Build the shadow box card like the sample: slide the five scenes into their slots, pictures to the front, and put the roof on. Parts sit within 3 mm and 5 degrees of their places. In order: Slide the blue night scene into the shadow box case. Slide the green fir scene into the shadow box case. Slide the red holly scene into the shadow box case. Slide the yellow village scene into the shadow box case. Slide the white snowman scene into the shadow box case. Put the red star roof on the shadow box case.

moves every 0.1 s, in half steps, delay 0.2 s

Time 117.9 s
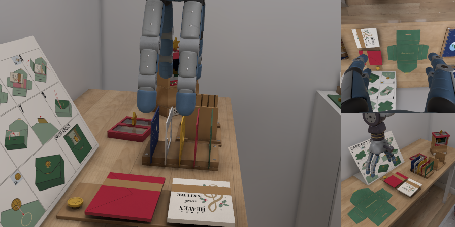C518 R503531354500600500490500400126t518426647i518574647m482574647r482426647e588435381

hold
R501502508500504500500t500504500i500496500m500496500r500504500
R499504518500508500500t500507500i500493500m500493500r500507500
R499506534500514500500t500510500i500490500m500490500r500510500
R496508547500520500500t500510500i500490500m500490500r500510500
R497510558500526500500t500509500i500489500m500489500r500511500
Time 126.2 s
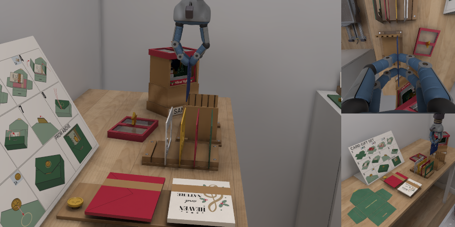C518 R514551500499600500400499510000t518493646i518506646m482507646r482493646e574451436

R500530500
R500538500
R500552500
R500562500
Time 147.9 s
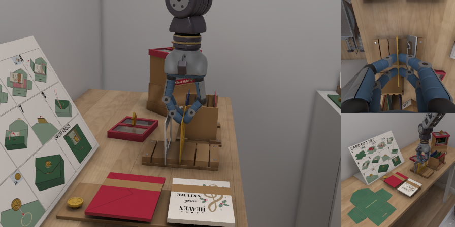C518 R510570458500600500401500510000t518493646i518506646m482507646r482493646e570445419

R500396506
R503408516
R509436539
R513460563
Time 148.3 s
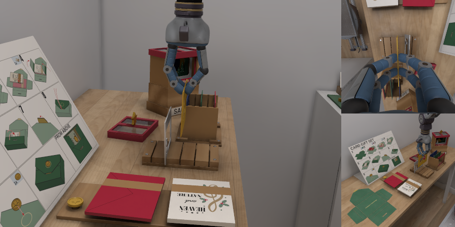C518 R510553459500600500400500510000t518493646i518506646m482507646r482493646e579440414

R519486589
R525496604
R527502614
R525502614
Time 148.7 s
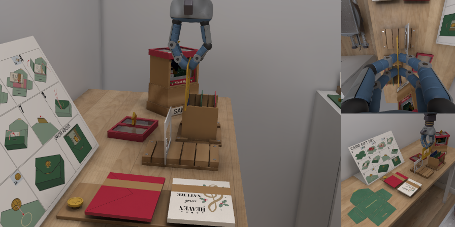C518 R513545472500600500401500510000t518493646i518506646m482507646r482493646e580442421

R519504605
R513510587
R507520558
R505524532
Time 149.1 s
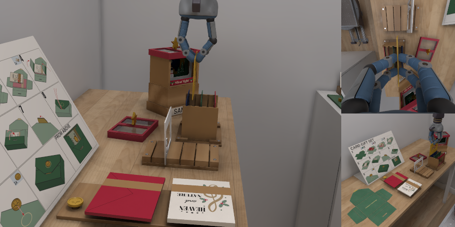C518 R518546494500600500401500510000t518493646i518506646m482507646r482493646e577447432

R501518512
hold
hold
hold
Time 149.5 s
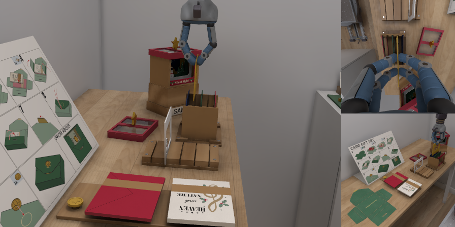C518 R519550500500600500401500510000t518493646i518506646m482507646r482493646e576449435

R500508498
R500516498
R500522498
R498522500
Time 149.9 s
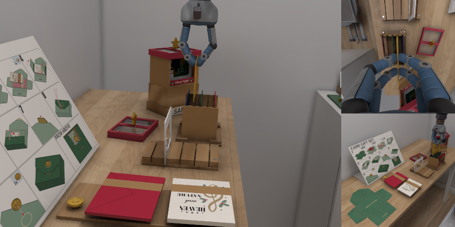C518 R519551500500600500401500510000t518493646i518506646m482507646r482493646e576450436

R500526500
R500534500
R500546500
R500558500
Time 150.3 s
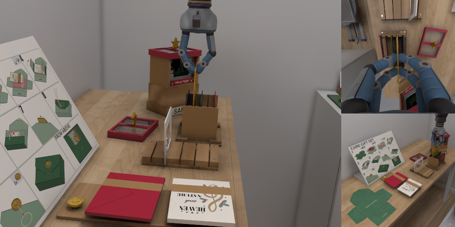C518 R518556500500600500401500510000t518493646i518506646m482507646r482493646e575451437

R500562500
R500558500
R500546500
R500532500
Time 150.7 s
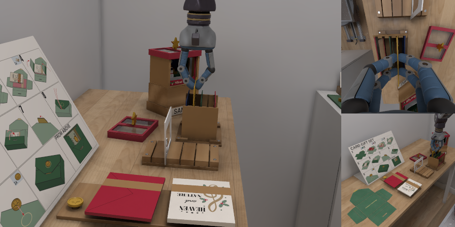C518 R518568500500600500401500510000t518493646i518506646m482507646r482493646e572455440

R500516500
hold
hold
Rt500507496i500489495m500490495r500511495
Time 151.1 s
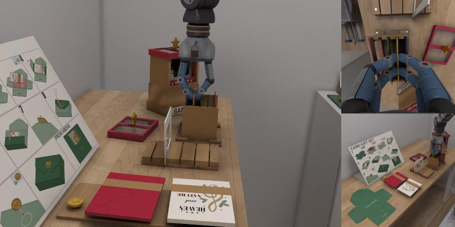C518 R518572500500600500401500510000t518493646i518506646m482507646r482493646e570456442

Rt500502499i500496499m500496499r500504499
Rt500499500i500501500m500501500r500499500
hold
Rt500499500i500501500m500501500r500499500
Ri500501500m500501500r500499500
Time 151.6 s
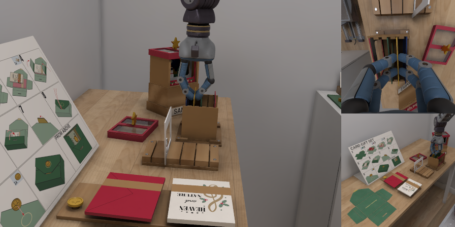C518 R518572500500600500401500510001t518491647i518508646m482508646r482492646e570456442

Rt500498500i500503500m500503500r500497500
hold
Ri500504500m500504500r500496500
hold
Ri500504501
Rt500498500i500504501m500504501r500496501
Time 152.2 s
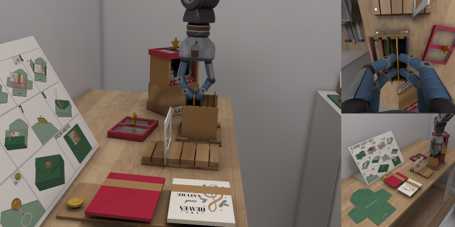C518 R518572500500600500401500510003t518490646i518509645m482509645r482491645e570456442

hold
Ri500504501
Rr500496502
Ri500504502m500504502r500496502
R500492500
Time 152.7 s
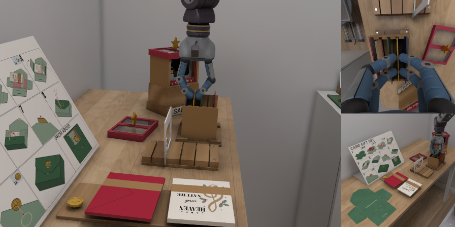C518 R518572500500600500401500510004t518490646i518510645m482510645r482490645e571456442

R500474498t500498501
R493466487r500496501
R485472469t500501500i500499500m500499500r500501500
R471488446t500501500
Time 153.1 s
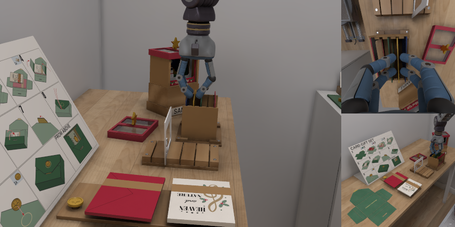C518 R518569499500600500401500510009t518488646i518513647m482513647r482487647e572454440

R462498423
R452504404
R449504396
R453506393
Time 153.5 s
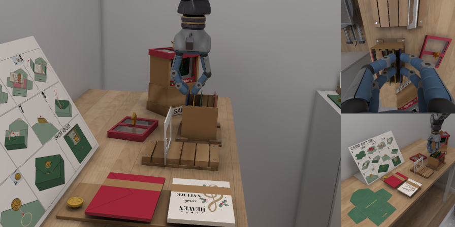C518 R512567487500600500401500510007t518489647i518512647m482512647r482488647e569451432

R461506395500502500500
R474510408
R484518429
R492524456
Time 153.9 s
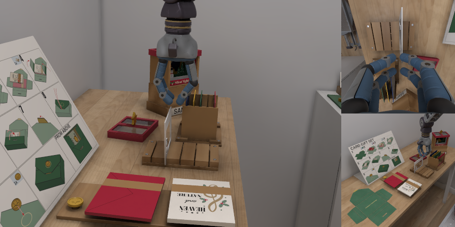C518 R504568466500600501401500511007t518489647i518512647m482512647r482488647e566449423

R496532478
R500530494
hold
hold
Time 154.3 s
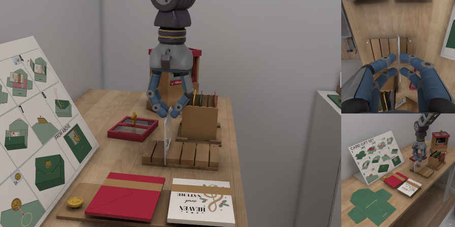C518 R502573458500600501401500511007t518489647i518512647m482512647r482488647e564450422

hold
hold
Rt500502500i500497500m500498500r500502500
Rt500505500i500494500m500494500r500506500
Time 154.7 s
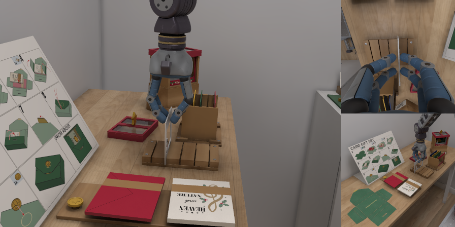C518 R502575458500600500401500511007t518489647i518512647m482512647r482488647e564450422

Rt500505500
Rt500505500i500494500m500494500r500506500
Rt500502499i500495498m500496498r500504498
Rt500506496i500489494m500490494r500509494
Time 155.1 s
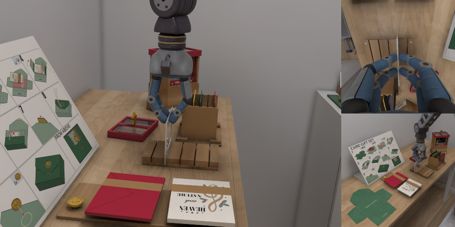C518 R502574458500600500401500511000t518492647i518508648m482508647r482492647e564450422

R500502500t500510494i500484491m500485491r500514491
Ri500486492m500486493r500514493
Rm500487494
Rm500488494
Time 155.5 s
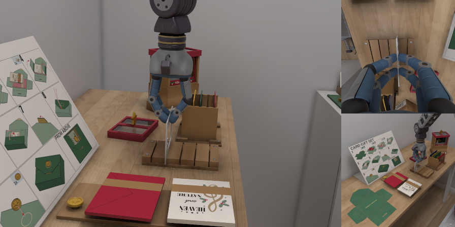C518 R502575458500600500401500511000t518493646i518506646m482506646r482493646e564450422

R500496500
R500476500
R500452500
R500424500
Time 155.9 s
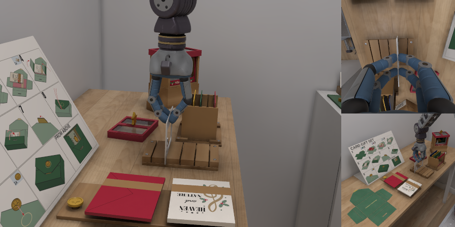C518 R502574458500600500401500511000t518493646i518506646m482507646r482493646e564449421

R500406500
R502398504
R507408509
R518432523
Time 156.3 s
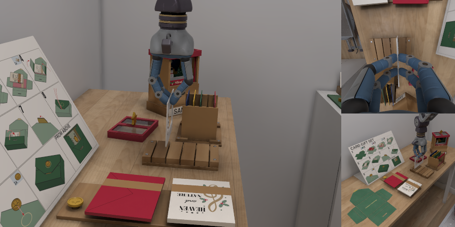C518 R502558458500600501401500511000t518493646i518506646m482507646r482493646e572444417

R529456536
R545480558
R558492575
R568500589
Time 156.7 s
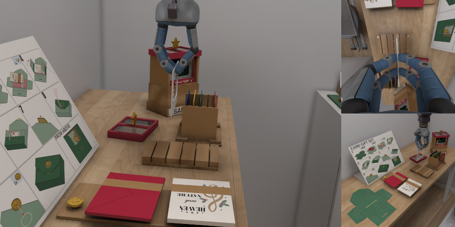C518 R506546464500600500401500511000t518493646i518506646m482507646r482493646e578441417

R570500591
R566502589500498500500
R559502585
R543504581
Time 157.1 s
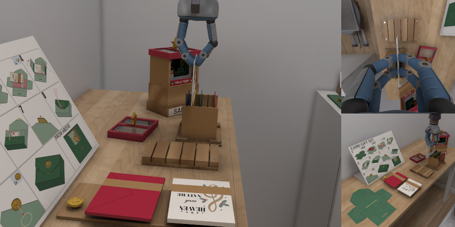C518 R520546481500600500401500511000t518493646i518506646m482507646r482493646e582442424

R526508572
R510520549
R504524528
R501518510
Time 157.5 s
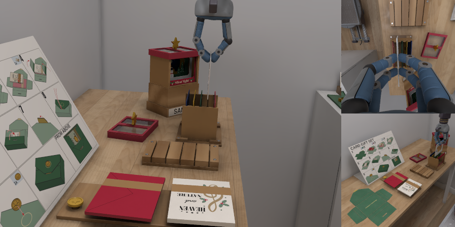C518 R527547496500600500400500510000t518493646i518506646m482507646r482493646e582445431

hold
hold
hold
R498508500500502498500
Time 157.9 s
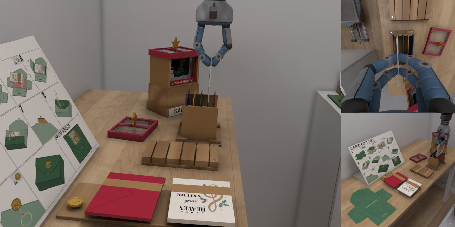C518 R528550499500600500400500510000t518493646i518506646m482507646r482493646e582446433

R496516500
R496522500
R500520500
R500526500
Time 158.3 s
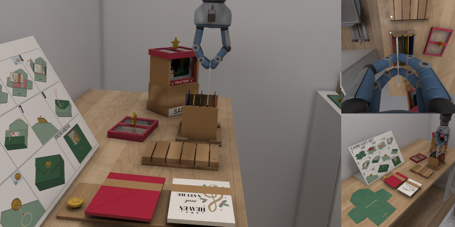C518 R527552499501600500401501511000t518493646i518506646m482507646r482493646e580447434

R500532500
R500546500
R502558500
R500564500
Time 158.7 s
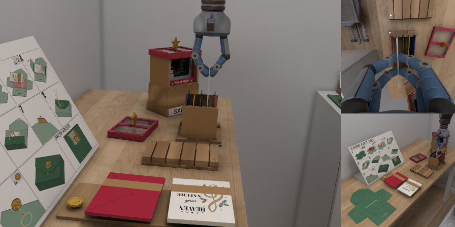C518 R527559499501600500401501511000t518493646i518506646m482507646r482493646e579449436

R500560500
R500546500
R500532500
R500516500
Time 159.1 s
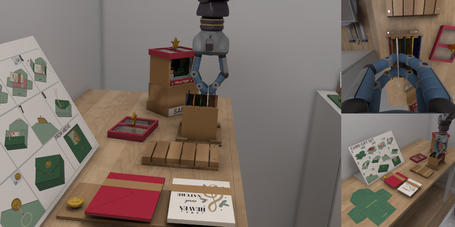C518 R527570499501600500401501511000t518493646i518506646m482507646r482493646e575452440

R500506500
hold
hold
Rt500505498i500493497m500494498r500506498
Rt500501500i500499500m500499500r500501500
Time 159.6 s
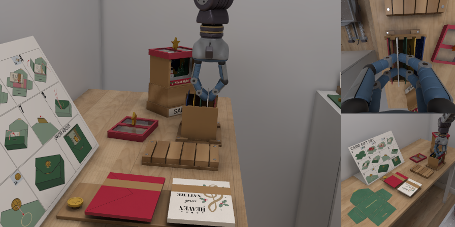C518 R527572499501600500401501511000t518493646i518506646m482507646r482493646e575453441

Rt500499500i500501500m500501500r500499500
hold
Rt500499499i500501499m500501499r500499499
Ri500502500m500502500r500499500
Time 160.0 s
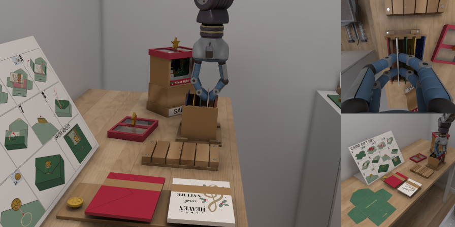C518 R527572499501600500401501511001t518491646i518508646m482508646r482492646e575453441

Rt500499500m500502500r500498500
Rt500499500i500502500m500502500
Ri500503500
Rm500503500r500498500
Ri500503501m500503501
Rt500501500
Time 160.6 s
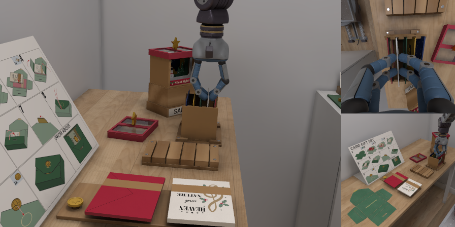C518 R527572499501600500401501511003t518490646i518508645m482509645r482491646e575453440

hold
R500498500r500498501
R498480500
R494462500i500503502
R480458500500502500500t500499500i500502500
